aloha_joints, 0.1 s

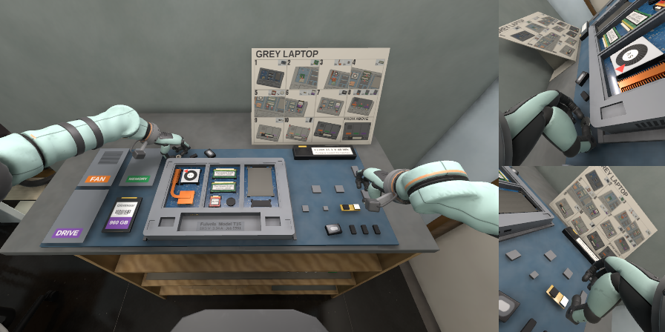R joints 27 77 -29 136 68 -88 89, 416 -277 80, 0 0 -100, 100 0 0, 17, tips 14 19 90, 14 60 91, 5 37 63. L joints 73 54 -80 64 134 -49 -39, 611 233 7, 0 0 -100, -52 85 0, 8, tips 15 -24 90, 15 -52 91, 5 -37 61. Torso joints 246. Base. Head 0 43. Camera 139 -1 527, 64 0 -77, 0 -100 0
[1.277, 0.942, -1.398, 1.109, 2.336, -0.854, -0.680, 0.09, 0.015, -0.024, 0.090, 0.015, -0.052, 0.091, 0.005, -0.037, 0.061, 0.479, 1.341, -0.515, 2.379, 1.178, -1.528, 1.561, 0.21, 0.014, 0.019, 0.090, 0.014, 0.060, 0.091, 0.005, 0.037, 0.063, 0.246, 0.000, 0.000, 0.000, -0.001, 0.752]

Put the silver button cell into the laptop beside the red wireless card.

[1.299, 0.961, -1.417, 1.137, 2.342, -0.848, -0.664, 0.00, 0.015, -0.028, 0.089, 0.016, -0.047, 0.090, 0.005, -0.037, 0.059, 0.479, 1.343, -0.513, 2.380, 1.179, -1.527, 1.562, 0.21, 0.014, 0.019, 0.090, 0.014, 0.060, 0.091, 0.005, 0.037, 0.063, 0.246, 0.000, 0.000, 0.000, -0.002, 0.752]
